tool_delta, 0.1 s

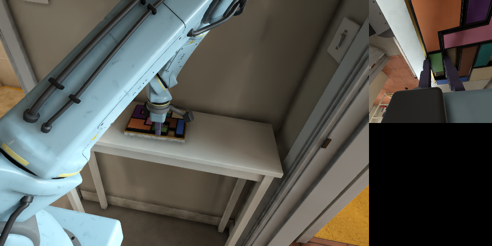R -40 467 515, 0 100 0, 10 0 99, 24. Camera 1351, 6 64 77, 100 -9 0

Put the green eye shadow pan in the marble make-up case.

R499499500500500500510
